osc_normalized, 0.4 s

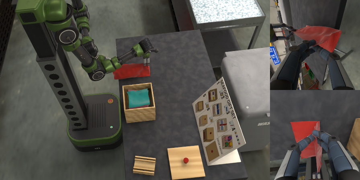R 486 -20 107, -1 -8 -100, 1 -100 8, 0, tips 0 -7 146, 12 1 147, -12 2 148. L 260 -8 104, 81 -5 -59, -59 4 -81, 0, tips 0 1 145, 12 -6 148, -12 -3 146. Base. Camera 404 -1271 1566, -1 58 -81, 99 -8 -7

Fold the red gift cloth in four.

[0.010, 0.170, -0.139, -0.092, -0.009, -0.001, 1.00, 0.000, 0.000, 0.000, 0.000, 0.000, 0.000, 0.000, 0.000, 0.000, 0.006, 0.187, -0.140, 0.003, 0.052, 0.000, 1.00, 0.000, 0.000, 0.000, 0.000, 0.000, 0.000, 0.000, 0.000, 0.000, 0.000, 0.000, 0.000]
